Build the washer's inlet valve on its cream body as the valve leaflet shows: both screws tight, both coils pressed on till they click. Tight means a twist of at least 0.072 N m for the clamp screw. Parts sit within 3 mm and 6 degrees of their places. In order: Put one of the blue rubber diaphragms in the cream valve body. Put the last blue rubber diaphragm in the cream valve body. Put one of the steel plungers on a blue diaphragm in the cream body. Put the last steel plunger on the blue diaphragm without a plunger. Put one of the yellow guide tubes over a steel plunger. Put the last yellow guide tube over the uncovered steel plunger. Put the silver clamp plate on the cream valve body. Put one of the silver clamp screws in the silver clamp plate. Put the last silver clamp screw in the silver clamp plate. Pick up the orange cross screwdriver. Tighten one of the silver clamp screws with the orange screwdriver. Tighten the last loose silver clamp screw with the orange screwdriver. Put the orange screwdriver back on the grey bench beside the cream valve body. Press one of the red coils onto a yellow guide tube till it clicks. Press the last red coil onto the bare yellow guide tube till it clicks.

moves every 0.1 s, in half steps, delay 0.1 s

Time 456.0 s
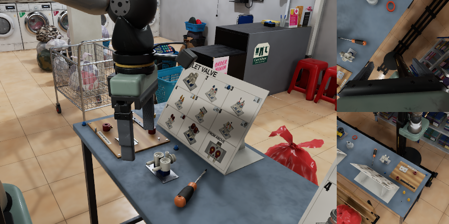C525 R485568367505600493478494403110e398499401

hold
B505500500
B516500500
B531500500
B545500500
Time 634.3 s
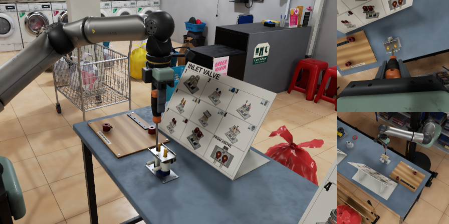C525 R491587448500600500539500408031e413548488

R509452484513492491500
R517480477522486486500
R522506470528480480500
R523522463533478476500
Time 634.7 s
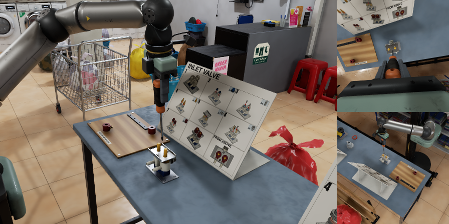C525 R494579444507599513547508412031e412537480

R526532463534478472500e517474456
R528538462533478471500
R529542466532480469500
R529546466530480468500
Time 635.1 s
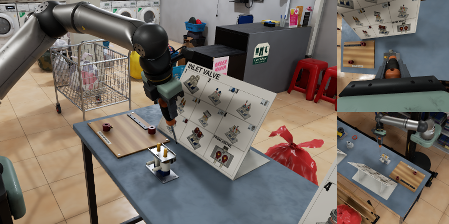C525 R501588435524587544566518427031e417530467

R530548468529480466500e543506443
R531552472528482465500e552518444
R534558475529484463500e557528441
R534560478528484462500e560538438
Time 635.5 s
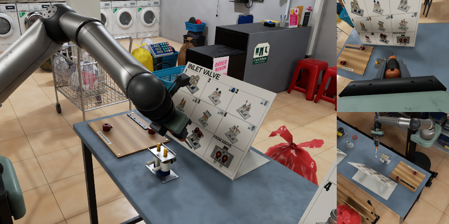C525 R508600428537566565580513441031e428533454

R532562479525488465500e559548443
R529560485522490470500e554554449
R523560490516492475500e546554462
R516560494511496482500
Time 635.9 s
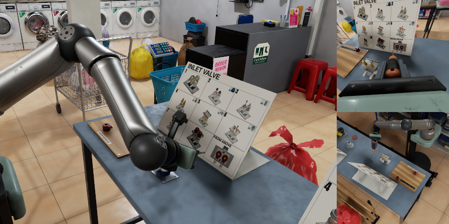C525 R515614425544544578586502450031e440545443

R509556498506498492500
R501552499
R500548500500500500500
R500544500
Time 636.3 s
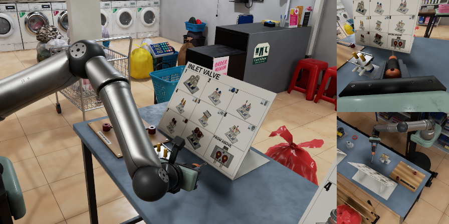C525 R516625425545540580587500450031e445553439

R500532500e510524502
R499520499
R499516499
R498518494
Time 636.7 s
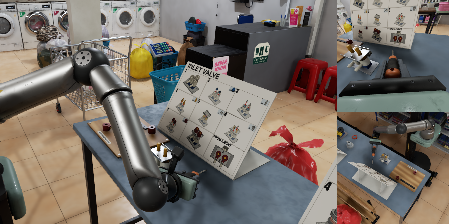C525 R516631424545540580587500451031e447557439

R495528491
R495536491
R495536494
R496534496
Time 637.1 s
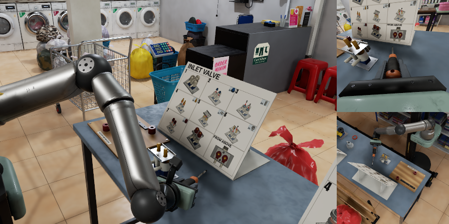C525 R515638423545540580587500450032e449561437

R497530497
R497524497
R499518499e504514504
R499510499e502510506
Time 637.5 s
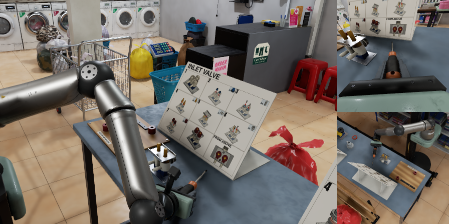C525 R514643422546539580587500450032e450564436

R500506500
hold
hold
R500504500499500501516
hold
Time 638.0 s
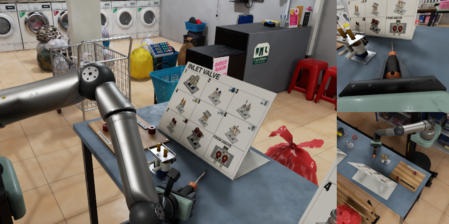C525 R514643422546539580587500450034e451565436

R500500500
hold
hold
hold
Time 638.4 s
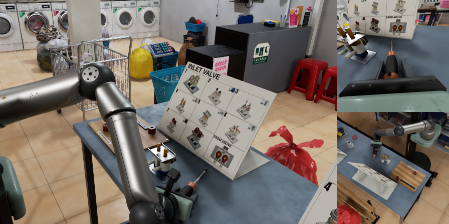C525 R514643422545540580587501450047e451565436

R500488500
R500472500
R500450500
R500430500
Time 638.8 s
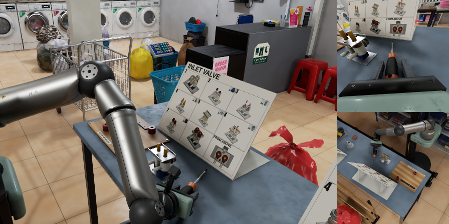C525 R514639422545540580587501450047e449560437

R500420500e472432496
R500416500e469430493
R500418500497500500500
R498424507
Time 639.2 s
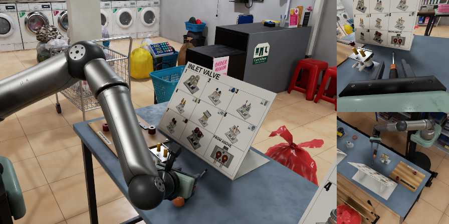C525 R514621422546540579587500450047e442546437

R495440521493498501500
R490458533487496503500
R483478553480496504500e461468559
R479496567474496504500
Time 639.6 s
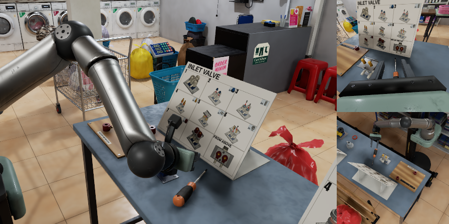C525 R512609427544547577587498452047e434537445

R474512582470494505500
R472522586467492508504
R469526589465492509500e444492587
R471524590465490509500e441500587
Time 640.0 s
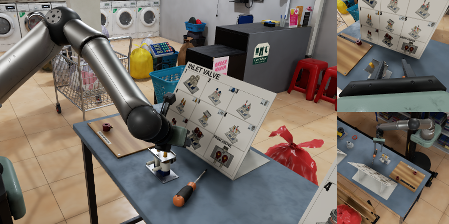C525 R506612446537566565590491457051e422532463

R471524590467490508500e440504580
R472524589468490509500e442510576
R469524589467490511500e443516572
R471526590467488511500e446524569
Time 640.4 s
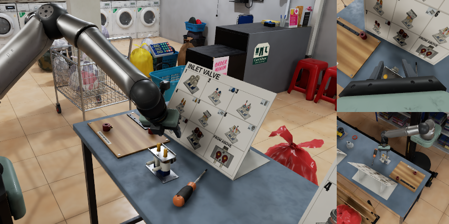C525 R500618466528583549594488467051e409535480

R471524590468488512500e452532564
R472526589468488512500e455538561
R471524588470488511500e460544557
R471524590471488512500e469550552
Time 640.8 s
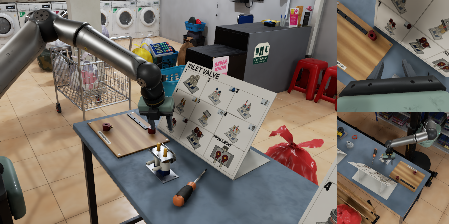C525 R493623486516595528597490479051e399543494

R471524590471486515500e476554545
R471526588471486515500
R476530575474490513500
R480532558481492512500
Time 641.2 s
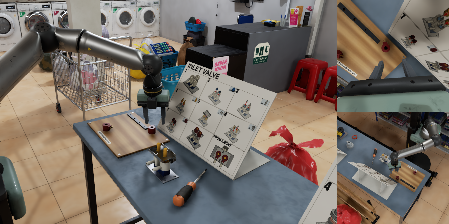C525 R486629505504600507600497491051e395555502

R490530533490494506500
R498526510
R500516500
hold
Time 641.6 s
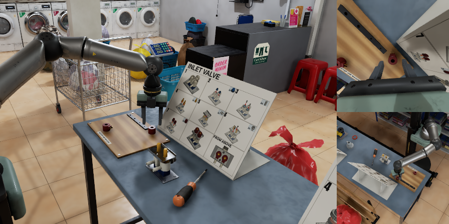C525 R484635512500600500600500494051e396559504

R500500500
hold
hold
R500506500500502500489
R500514500500504500500
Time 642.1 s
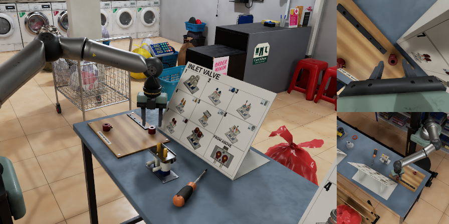C525 R484636511500600500600500493046e396559504

R500524500500506500500
R500526500500506500500
R500520500
R500512500500502500500
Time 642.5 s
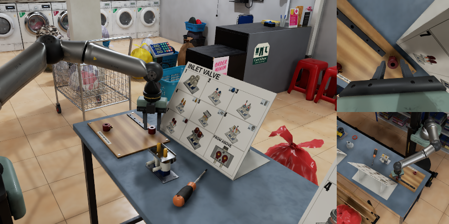C525 R484641512500600500599500490040e396562505

R500506500
hold
R500500500500500500460
hold
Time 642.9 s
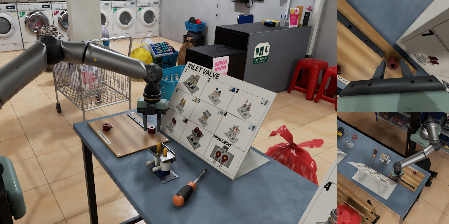C525 R484642512500600500599500489029e396562505

hold
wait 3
R500488500e496498501
R500472497e496490498
R501456492500492500500e496478493
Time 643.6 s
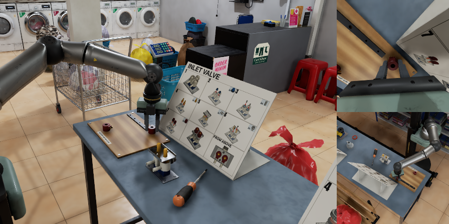C525 R484640511500600500599500489029e396561505

R504446480501480501500e501468486
R508450458501458501500e505460479
R512464436500438500500e511456474
R516470427500428500500e514458471
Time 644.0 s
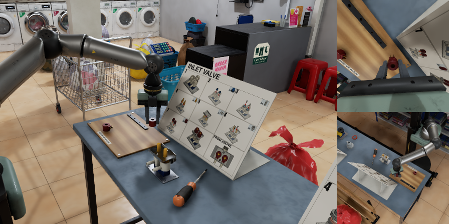C525 R485629504500600501599500513029e397553500

R514472426500426500500e517458468
R516472424500424500500e519458464
R516472424500424500500
R514472423500424500500
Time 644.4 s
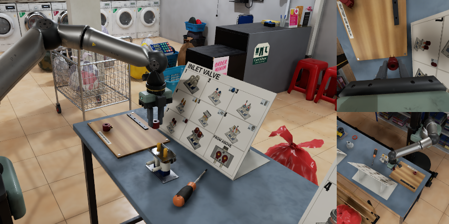C525 R489623488500600501576499566029e402543492

R513470424500424500500
R516472424500424500500
R516472424500424500500e521468454
R516472424499424499500
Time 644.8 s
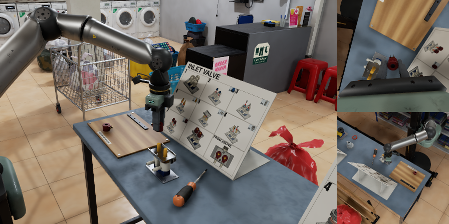C525 R493617471500600501526499596029e407534482

R514472426499424499500
R514474426500426500500
R514478429500428500500
R512490444500442500500
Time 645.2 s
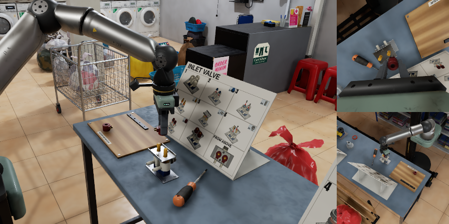C525 R496611454500600501469499595029e411527469

R508508461500458500500
R505526479499476499500e513506494
R502536490e511514506
R500530500e508512506
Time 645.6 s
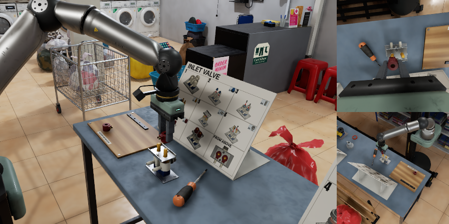C525 R497613446500600501445500583029e413527466

R500518500500500500500e505506503
R500510500e504502502
Re501502501
hold
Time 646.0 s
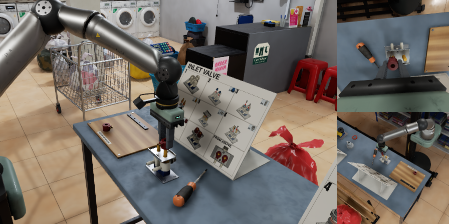C525 R498618446500600500444500583029e415528467

hold
R500502500
R500508500
R500516500
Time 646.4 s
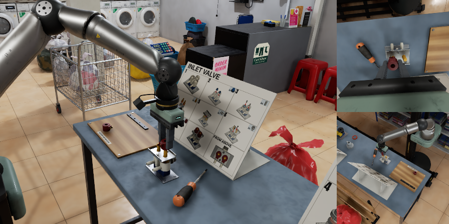C525 R498619446500600500444500583029e415529467

R499522501
R499524501
R500522500
R500520500
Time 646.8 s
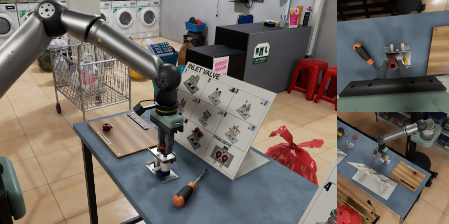C525 R497624446500600500445500583029e416531468

R500518500
R500512500
R500510500
hold
